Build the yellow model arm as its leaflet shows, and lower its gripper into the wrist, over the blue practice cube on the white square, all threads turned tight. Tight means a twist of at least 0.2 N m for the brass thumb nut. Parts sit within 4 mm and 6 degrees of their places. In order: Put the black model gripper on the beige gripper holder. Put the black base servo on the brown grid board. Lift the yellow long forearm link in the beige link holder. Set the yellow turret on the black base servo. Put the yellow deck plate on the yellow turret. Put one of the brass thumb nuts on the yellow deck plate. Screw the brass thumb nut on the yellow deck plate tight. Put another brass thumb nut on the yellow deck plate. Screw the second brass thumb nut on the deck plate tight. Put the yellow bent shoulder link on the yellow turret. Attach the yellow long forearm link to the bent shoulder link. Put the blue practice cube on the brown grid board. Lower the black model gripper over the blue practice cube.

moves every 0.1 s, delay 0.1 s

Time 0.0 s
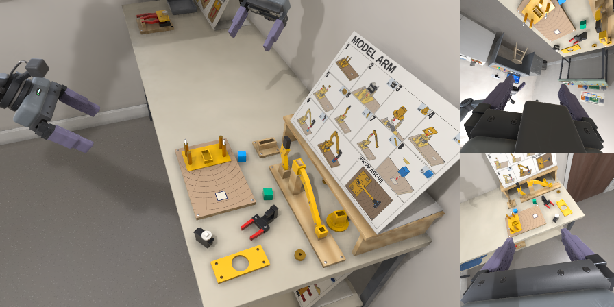C545 R432618386572569512512504401094e315549405 L512608457452561437581504442094e551489509

hold
R498500500501501501500 L500500500501499501500
R496500500502503502500 L501499500503497502500
R491499499503507505500 L502498500506495503500
R487498500505510507500 L502497500509493504500
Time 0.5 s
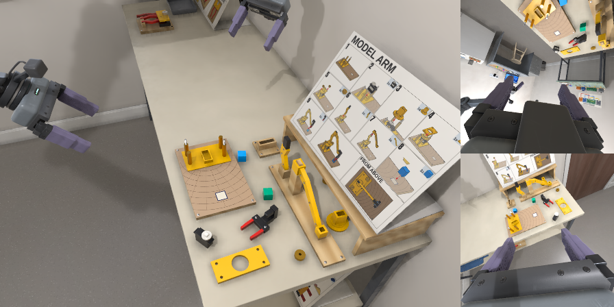C545 R430618386569571510506508401094e314548405 L512608457453563438584510446094e552487508

R483498500506513508500 L502497500510490506500
R482499501507514509500 L503497500511489507500
R481500502507514509500 L502497499512489507500
R482499502506515508500 L503498497512489506500
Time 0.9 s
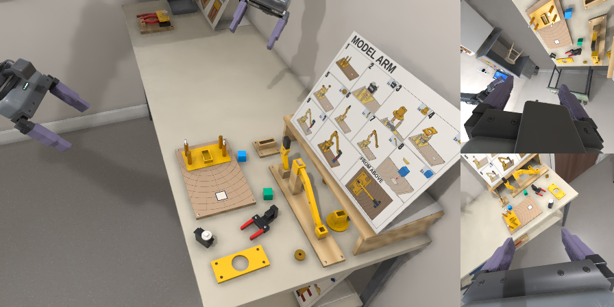C545 R422618386561579504484517403094e309546407 L514606457456569442589526463094e553483505

R481499503505515508500 L503498497511488506500
R481500504505515508500 L504498496511488506500
R481500505505516508500 L503498495511488506500
R481500505504516508500 L503499494511487505500
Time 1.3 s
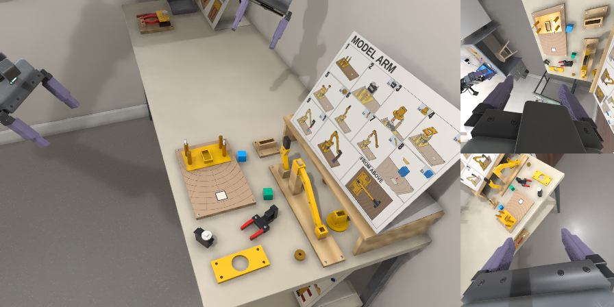C545 R413617388551586497459521411094e305545410 L515606455460574447591539486094e553479502

R481501505504516508500 L503499494511487505500
R482501506504516507500 L503499493511487505496
R482501506503517506500 L504499492511487505500
R481501507502517507500 L503500491510487505486
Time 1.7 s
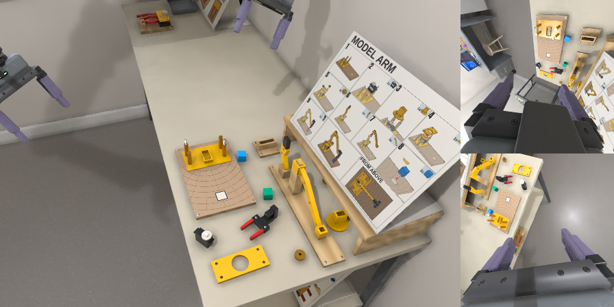C545 R404618390540591490435520427094e302544412 L516605452464580452588546512094e553475500

R482500506502516507500 L503500491510487504500
R482500506502517506500 L504500490510486504476
R482501506501517505500 L504500490510486504500
R481501507501517506500 L503501490510486504485
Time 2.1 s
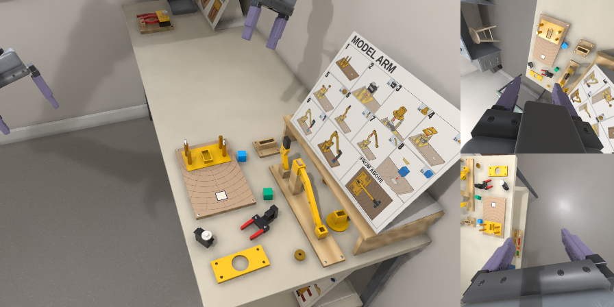C545 R396618393528595484417515447094e300544415 L518605448468585458579548538064e553475500

R482501507500517506500 L504500488509486503500
R483501506499517505500 L504500487509485503500
R487501505500513503500e501509516 L503501492507489503500
R495500502e503513522 L501500496503496501500
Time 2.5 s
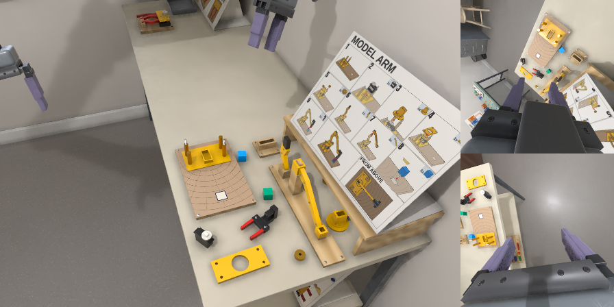C545 R389618396516596478406509469094e300546420 L519606443472589463567546559051e553476501

R500500502500501501500e505513524
R500500500e505513525 L500500500
Re505513526
Re506512527
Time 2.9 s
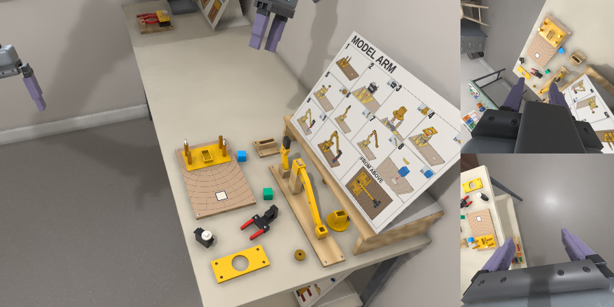C545 R389618396516596478405508469094e302552431 L519606443472589463567545559051e553477501

R498500501500503501500e505510525 L501500497501497500490
R491501504499510502500e501505521 L502501492505491502500e500506501
R485500505498515504500e496500516 L503502487508487503500
R483500506497517504500e493495510 L503502486509485502500
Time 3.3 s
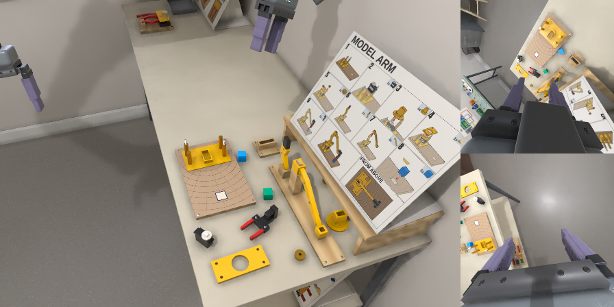C545 R385618398509597476402505482094e303554441 L520606440474591466558542570051e553480502

R484500506497518504500e490493502 L504502485508485502500
R484500506497518504500 L504502484508485502500
R485499506496518503500 L506502484508484501500
R485500506496517503500 L505503484508484501500
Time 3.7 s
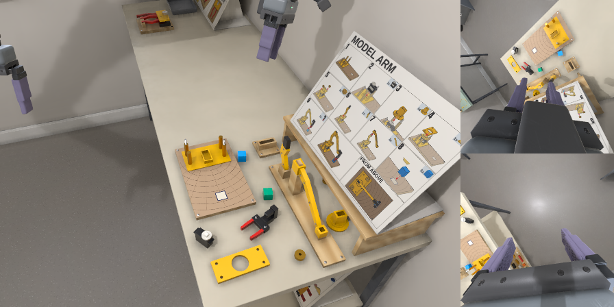C545 R378618401496595470401499510094e298551439 L522607433479594472538534586041e551495510

R486500505495517503500 L504504482508484501500
R488501506495517503500 L504503481508484500500
R488500504494517503500 L504504480508484500500
R490500504494517503500 L505505480507484500500
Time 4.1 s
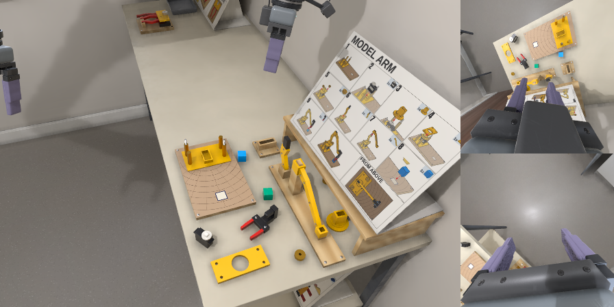C545 R372618403483592465407497536094e297548433 L524609425485597479514523596041e546517508

R491500503493516502500 L505505479507484500500
R493500503493515502500 L504505479507484500500
R494499501494514502500 L504505477507484499500e494520468
R497500502496510501500 L505506476507483498500e496514465
